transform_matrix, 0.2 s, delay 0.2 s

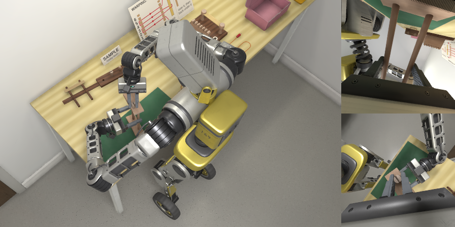R 258 154 271, -31 30 -90, 70 72 -1, 17. L 278 126 124, -34 -94 0, 94 -34 0, 72. Base. Camera -266 623 1557, 26 -38 -89, -74 -67 6
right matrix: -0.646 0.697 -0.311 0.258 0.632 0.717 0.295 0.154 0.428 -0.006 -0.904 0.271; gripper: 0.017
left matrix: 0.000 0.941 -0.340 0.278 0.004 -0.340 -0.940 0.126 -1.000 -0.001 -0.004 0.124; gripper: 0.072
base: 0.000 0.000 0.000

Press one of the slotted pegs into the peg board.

right matrix: -0.647 0.697 -0.308 0.258 0.635 0.717 0.288 0.154 0.421 -0.009 -0.907 0.258; gripper: 0.008
left matrix: 0.000 0.941 -0.339 0.278 0.003 -0.339 -0.941 0.126 -1.000 -0.001 -0.003 0.124; gripper: 0.064
